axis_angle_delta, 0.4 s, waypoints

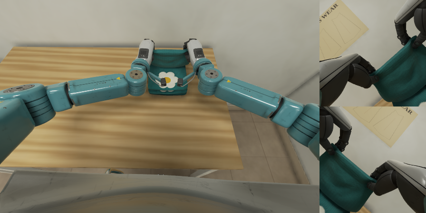R 638 -87 981, 72 15 -68, 67 11 73, 2, tips 17 42 122, 22 59 125, 4 59 125. L 630 64 983, 73 -6 -68, -68 2 -73, 2, tips 18 -42 123, 21 -60 127, 3 -58 126. Base. Camera 117 3 1402, 51 2 -86, 5 -100 0

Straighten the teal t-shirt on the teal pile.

right position: -4.4 -0.2 -5.4; rotation: 0.06 -1.00 0.01 4.0; gripper: 0.0; thumb: 0.4 3.2 -1.8; index: -0.2 -2.6 -1.3; middle: 0.1 -1.3 -0.7
left position: -4.4 -0.2 -5.5; rotation: 0.08 -1.00 0.02 4.1; gripper: 0.0; thumb: 0.3 -3.4 -1.9; index: -0.2 3.0 -1.5; middle: 0.1 1.3 -0.7
